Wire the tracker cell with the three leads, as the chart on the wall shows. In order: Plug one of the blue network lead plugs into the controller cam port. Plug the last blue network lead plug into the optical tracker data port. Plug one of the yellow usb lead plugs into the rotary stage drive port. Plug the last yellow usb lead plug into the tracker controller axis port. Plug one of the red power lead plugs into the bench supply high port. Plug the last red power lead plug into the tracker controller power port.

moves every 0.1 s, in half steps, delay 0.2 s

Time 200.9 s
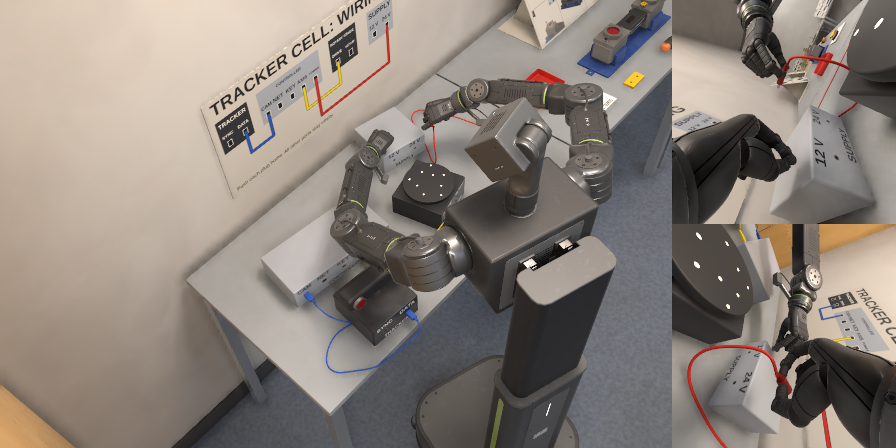C553 R527886622461583539414481453001t514529589i520548592m505538552r491536547l481535542e619834574 L494892615497580560438545436000t508460602i518462604m505463557r491465550l482466546e474850503

R487566485t503507497i498491494
R489552487t502506498i498492495
R489544489t501504499i499495498
R490540491t500505498i501496498
R490538491m500500501l501500501
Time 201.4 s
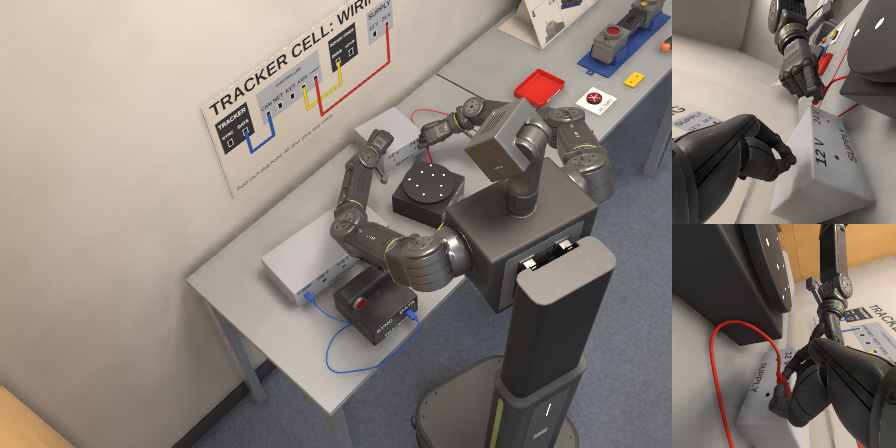C553 R524901619454581536419479446002t516528590i515548591m505538552r491536547l481535542e613842571 L494892615497580560438545436000t508460602i518462604m505463557r491465550l482466546e474850503

R492534490
R494524492
R498514494
hold
hold
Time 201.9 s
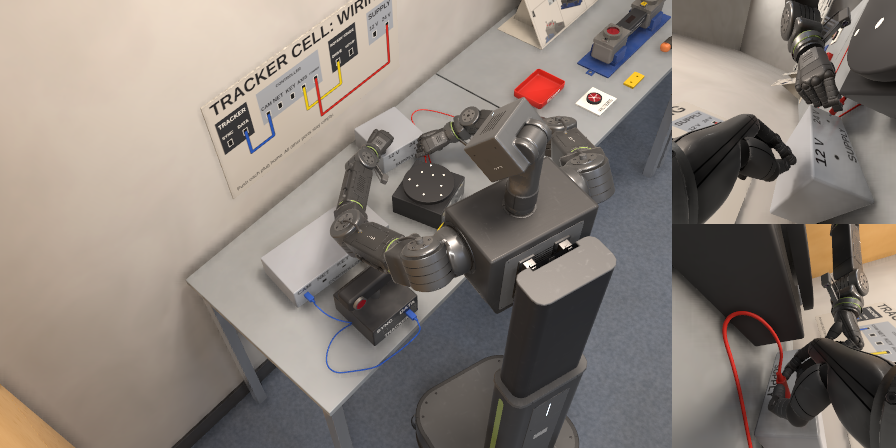C553 R522909618455581537419479446003t516528591i516548592m505538553r491536547l482535543e609847569 L494892615497580560438545436000t508460602i518462604m505463557r491465550l482466546e474850503

hold
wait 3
L500496494
hold
Rt499505497
hold
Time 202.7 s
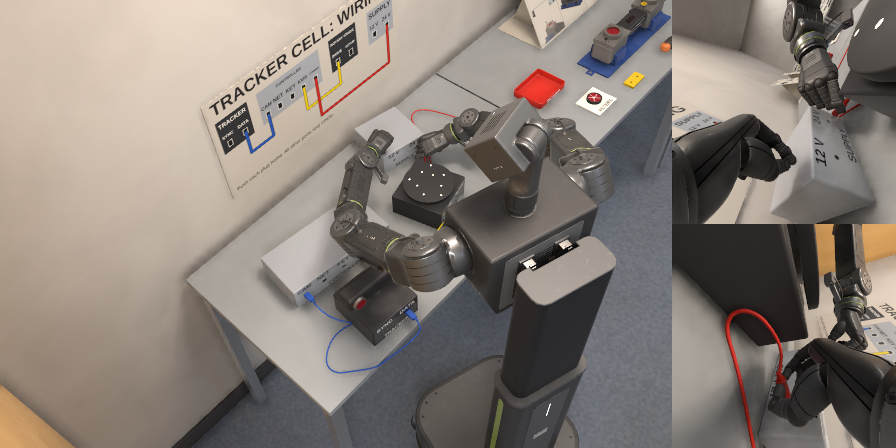C553 R522909618455581537419479446003t516528591i516548592m505538553r491536547l482535543e608848569 L494892615497580560438545436000t508460602i518462604m505463557r491465550l482466546e474850503

hold
R500496498502498500500
R498496498504496498500
R496496498504494498500
R496496496504492498500
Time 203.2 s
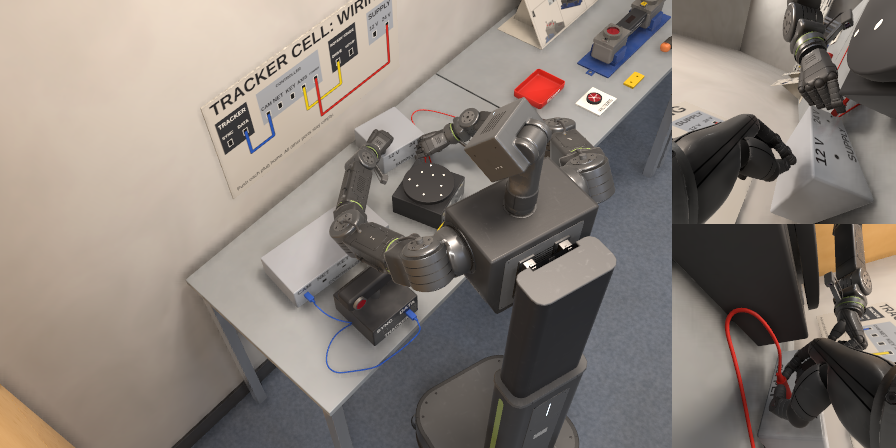C553 R522909618455581537419479445003t515528590i516548592m505538553r491536547l482535543e608848569 L494892615497580560438545436000t508460602i518462604m505463557r491465550l482466546e474850502

R498496496504492498500
R498494496504494498500
R498496498504496498500
hold
hold
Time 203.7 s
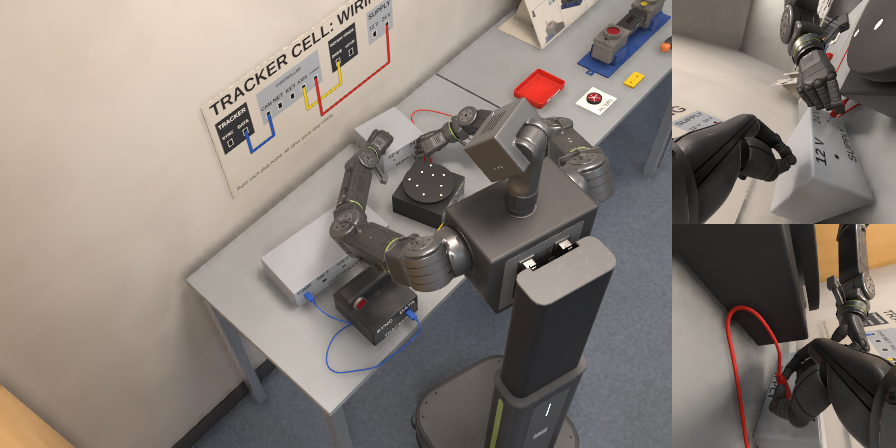C553 R521909618454581537421482441003t515528590i516548592m505538553r491536547l482535543e606847569 L494892615497580560438545436000t508460602i518462604m505463557r491465550l482466546e474850502

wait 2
R500500500
R498500502
R498500504
R496500504
R498498504
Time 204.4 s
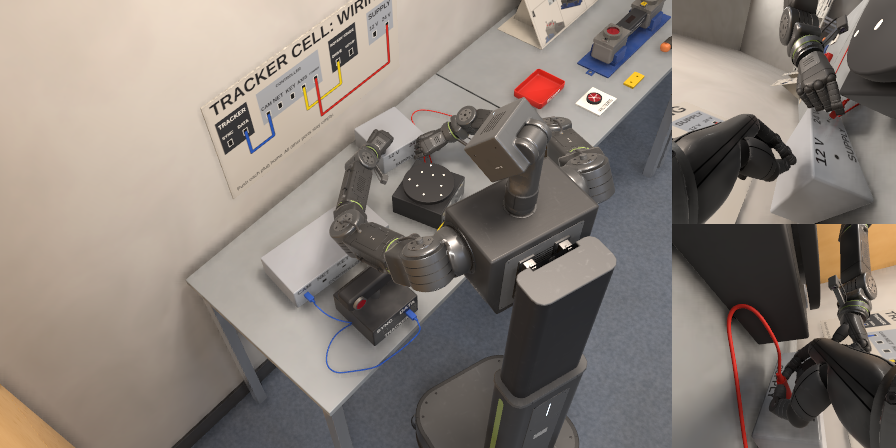C553 R521909619454581537422483440003t515528590i516548592m505538553r491536547l482535543e605847569 L494892615497580560438545436000t508460602i518462604m505463557r491465550l482466546e474850502

R496498502
R496496502
R496496504t499506498
R496496504t499507497i501494497
R496496504t499508497
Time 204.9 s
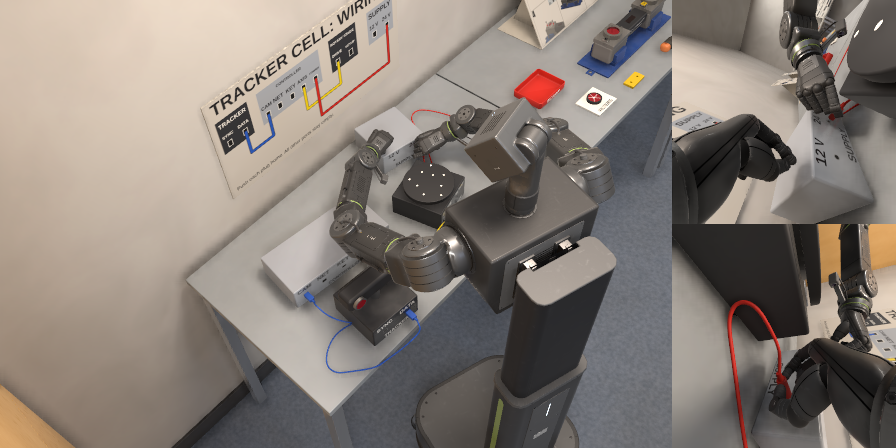C553 R520909620454581537422483440003t516528590i516548591m505538553r491536547l482535543e603847569 L494892615497580560438545436000t508460602i518462604m505463557r491465550l482466546e474850502

Rt499509496i501492496
R496496502t499510496
Rt499511495i502491495
Rm500500499
hold
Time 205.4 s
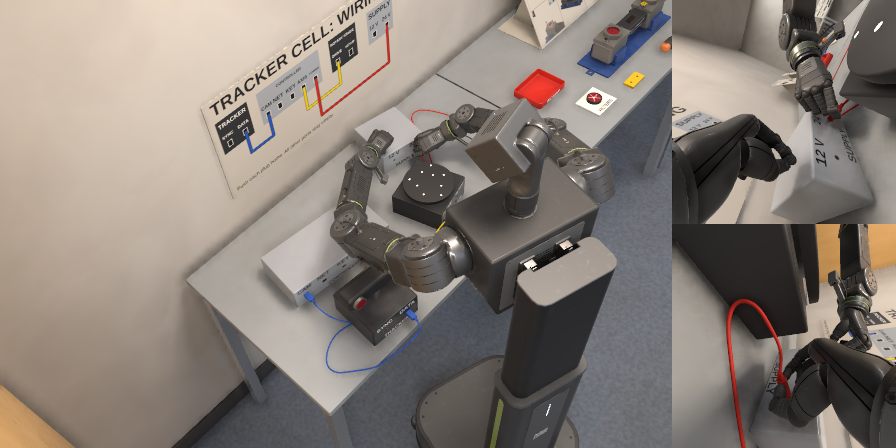C553 R520909620454581537422483440003t516528590i515548591m505538553r491536547l482535543e602847569 L494892615497580560438545436000t508460602i518462604m505463557r491465550l482466546e474850503

Rt499510495
Rt499513494i501489494 L500500496
Rt500518490i502484490m500500501 L500508498
Rt500519489i502483489 L500516498
Ri504482488 L502520498
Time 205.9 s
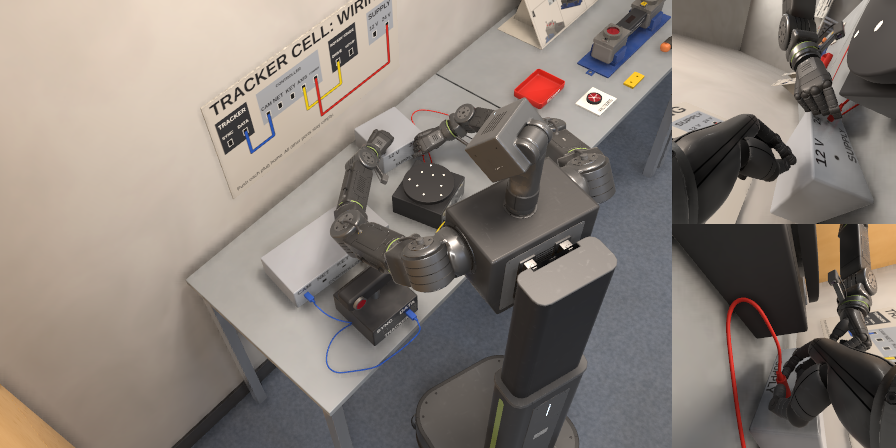C553 R520909621454581537421483440002t516528590i516548591m505538552r491536547l482535543e601847569 L494892615497580560438545436000t508460602i518462604m505463557r491465550l482466546e474850503

L502520496
Rt500519488m500500499 L502516496
L500512496
L500512496
hold
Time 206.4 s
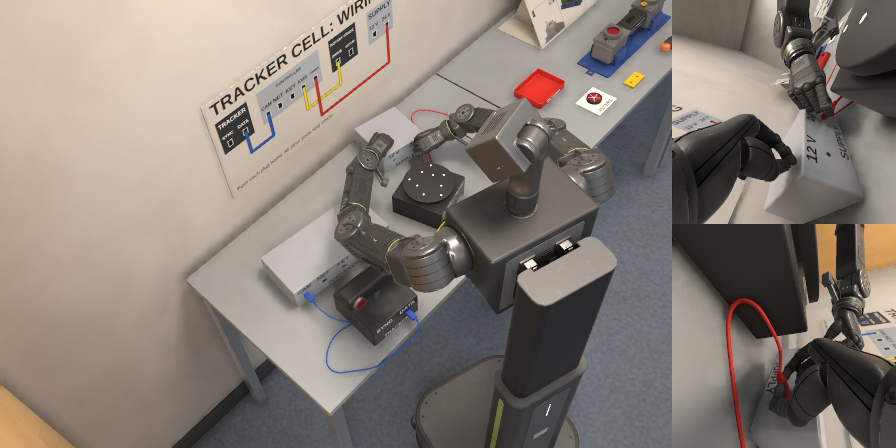C553 R520909621454581537421483440002t516528590i516548592m505538553r491536547l482535543e601847569 L494895615497580560438546437000t508460602i518462604m505463557r491465550l482466546e477852503

R498498500500498500500
hold
hold
hold
R496498502
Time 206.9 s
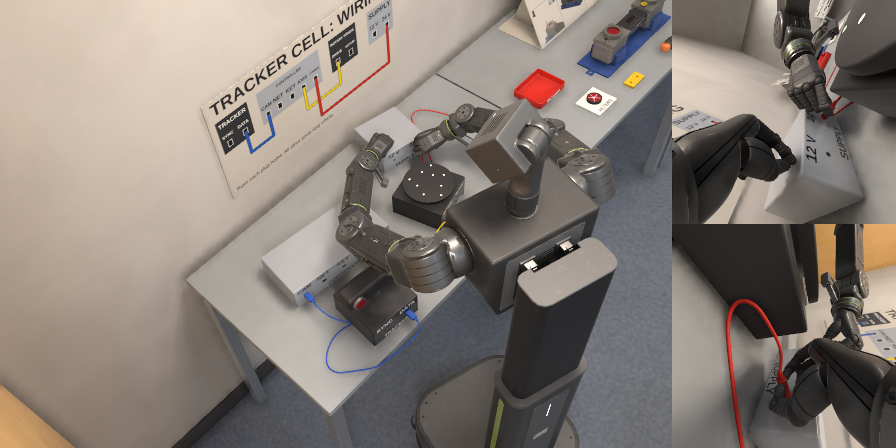C553 R520909620454581537422483440002t516528591i515548592m505538552r491536547l482535543e600847569 L494895614498580560438546437000t508460602i518461604m505463557r491465550l482466546e477852503

R496500504
R494498506
R494498508
R493498510
R491498512
